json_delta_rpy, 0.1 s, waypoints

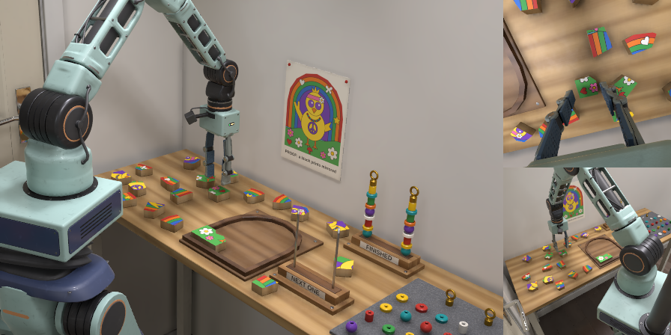R 517 -151 74, 0 0 -100, 46 89 0, 55. Base. Camera -1116 -807 848, 87 30 -39, 34 -94 4

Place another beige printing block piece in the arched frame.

{"arm": {"position": {"x": 0.0, "y": 0.0, "z": -4.0}, "rotation": {"roll": 0.0, "pitch": 0.0, "yaw": -0.1}}, "base": {"forward": 0.1, "left": -0.4, "turn_left": 0.0}}
